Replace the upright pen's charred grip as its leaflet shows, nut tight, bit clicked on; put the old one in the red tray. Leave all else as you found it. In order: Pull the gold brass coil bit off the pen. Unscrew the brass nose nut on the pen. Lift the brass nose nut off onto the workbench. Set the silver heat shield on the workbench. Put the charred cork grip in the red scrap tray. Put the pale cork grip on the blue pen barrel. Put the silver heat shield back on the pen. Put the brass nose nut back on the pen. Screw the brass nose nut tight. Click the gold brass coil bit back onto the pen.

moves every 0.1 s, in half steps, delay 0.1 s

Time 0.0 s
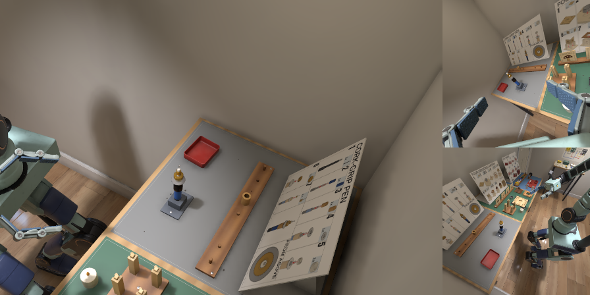C547 R435678369583541537521539410138e374592411

hold
B495501500
B483503500
B467505500
B455507500
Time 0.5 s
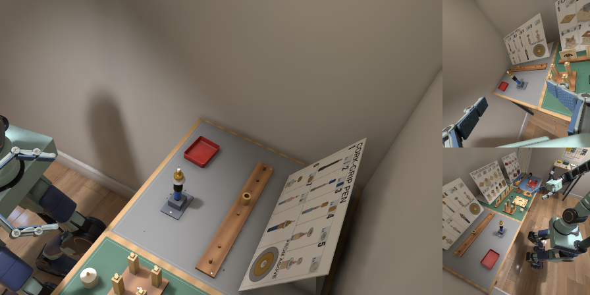C547 R429678372583541538521539410138e368592414

B449508499
B449508499
B456507500
B469505500
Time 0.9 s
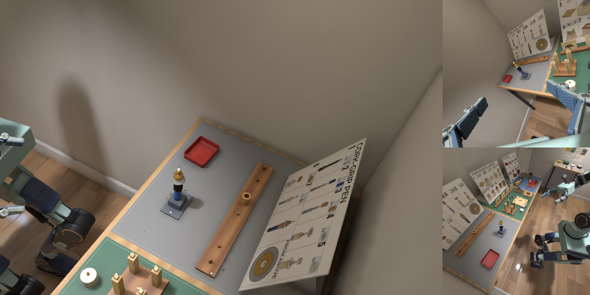C547 R409677382583541537521539410138e349592423

B486502500
hold
hold
hold
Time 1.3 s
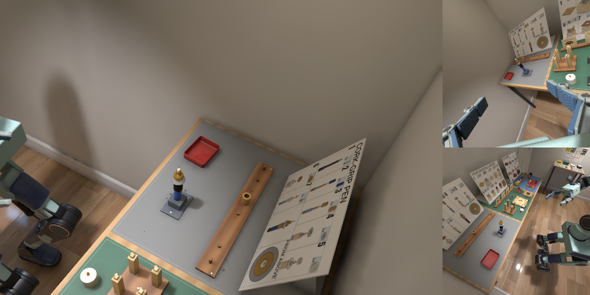C547 R406678383583541537521539410138e345592425

hold
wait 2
R501502498
R508504497499498502500
R518510494496498505500
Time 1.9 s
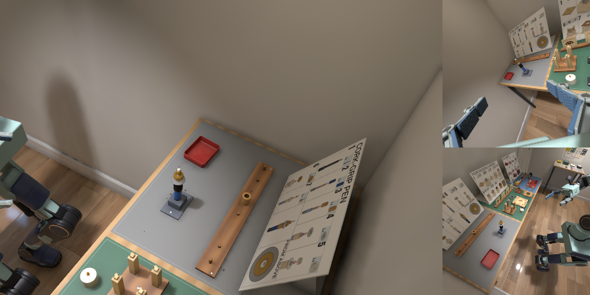C547 R407678383583542538521539410138e346592424

R526516491495496509500
R536520489494494510500
R549524486490494512500
R560528488487494512500
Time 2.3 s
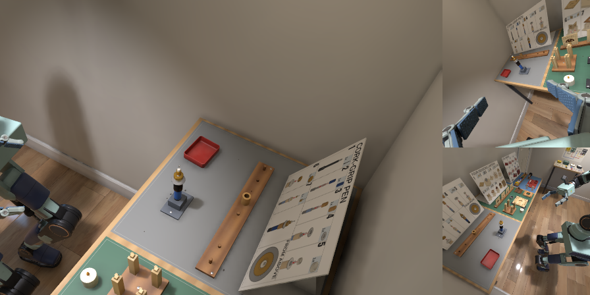C547 R415682380578550539522536409138e347592421

R572528490484494513500
R585528494482494511500
R594524501481494510500
R600520509482494508500
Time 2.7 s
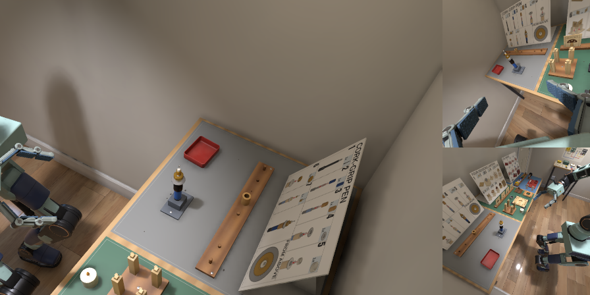C547 R430688379571560537525528407138e350592417

R608516519482494506500
R611514530479494503500e532504493
R611508540480496502500e536504502
R618504553480494499500e539504504
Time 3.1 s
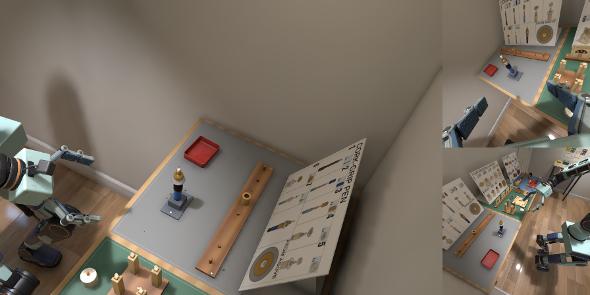C547 R455692385566568532529516406138e357593413

R613502562483496496500
R591498560487498494500
R578494559490498494500
R565494556491498495500
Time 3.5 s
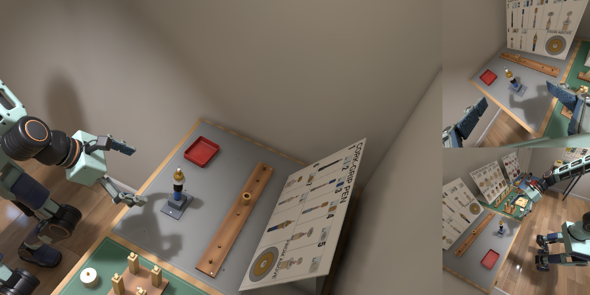C547 R476692398567570527533505406138e365594414

R551494549493498496500
R536494538495498496500
R524496524e509502511
R511498512500500497500e505500510
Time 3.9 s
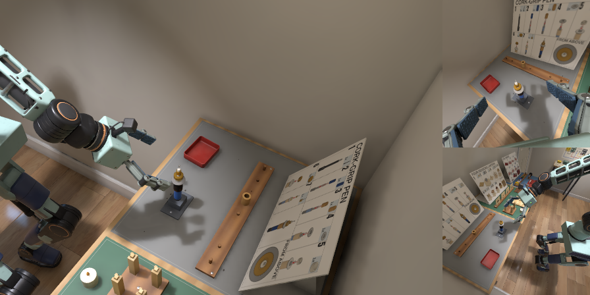C547 R485691406568569525534501406138e368595415

hold
hold
hold
R500500500500500500460
R503504500500500500460
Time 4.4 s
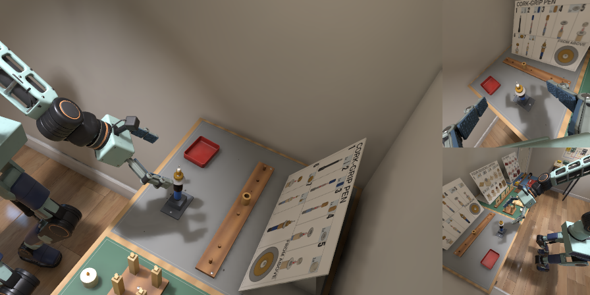C547 R485691407568569525534500406138e368595416

R507508501500500500460
R517520502
R526530504
R530534508498500499460
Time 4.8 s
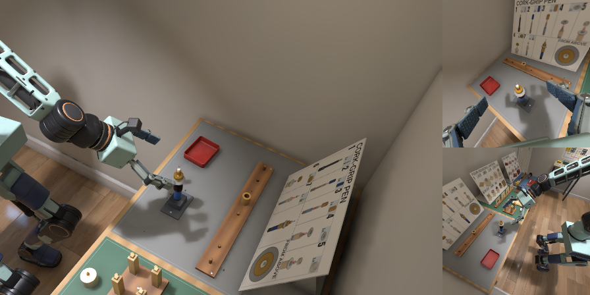C547 R488694407568569525534501406129e373596414

R529530509498500499460
R520520507500500500460
R511510502500500500460
R504504501500502500460
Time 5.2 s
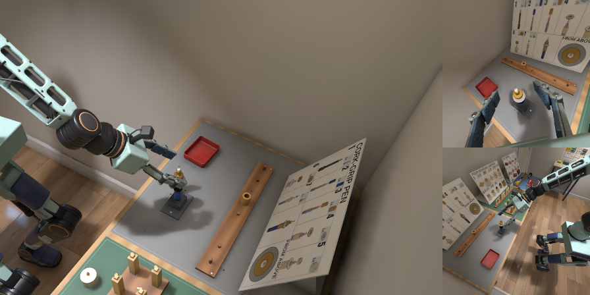C547 R493700408568569525534500406073e378598412

R502500501500502500460
R499500502500500500473
R500500500500500500470
hold
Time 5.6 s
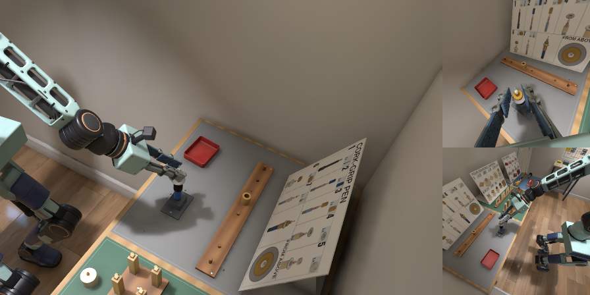C547 R493700409568569524534500406022e378598412

hold
hold
hold
hold
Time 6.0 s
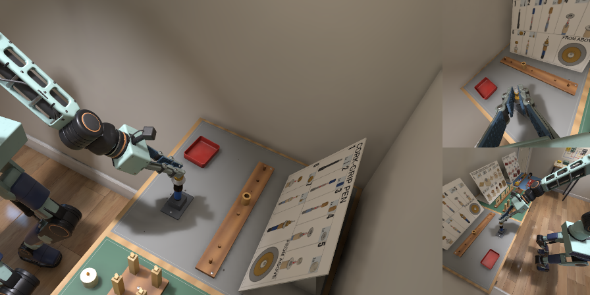C547 R493700409568569524534500406012e378598412

R501500496
R502498491
R503498490
R502498491
R501494493
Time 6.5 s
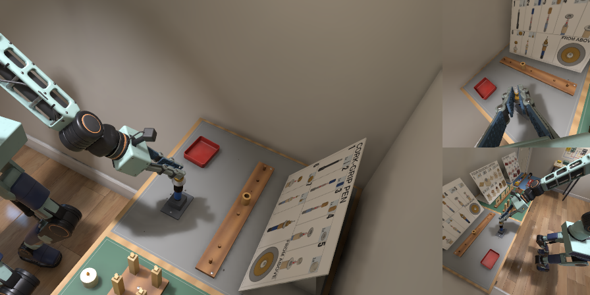C547 R494700407568569525534500406012e379599412

R502490494
R501484496
R501480496500500497500
R501476496
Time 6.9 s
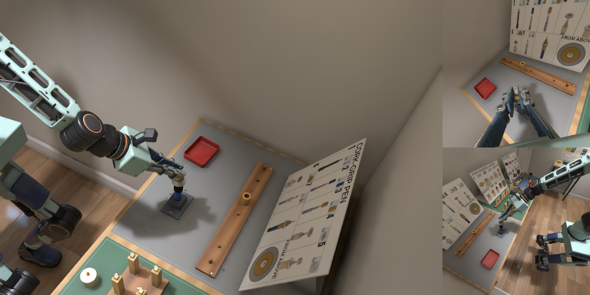C547 R494699407568569525534501406012e378598412

R500484497
R502492501
R500496500
R500498500
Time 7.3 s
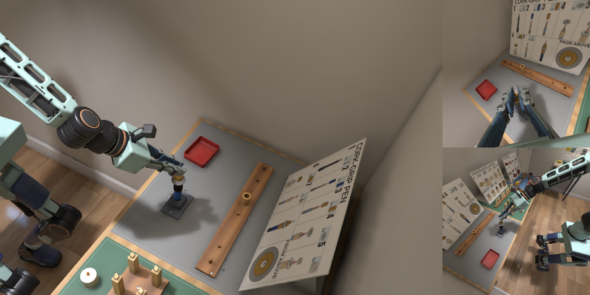C547 R494695406568569525534500406012e377598413

hold
hold
hold
R500502494
R500506484500502500500
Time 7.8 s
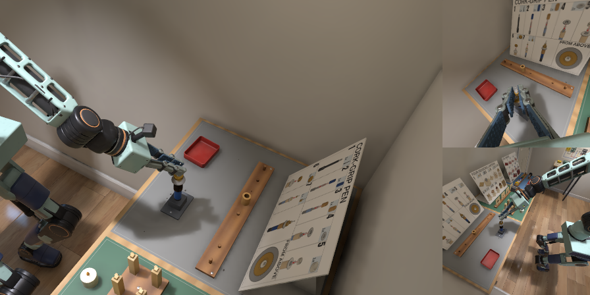C547 R494695406568569525534500406012e377598413

R501514459500506500500
R501524435500508500500
R501544419500510500500
R502564415500512500500
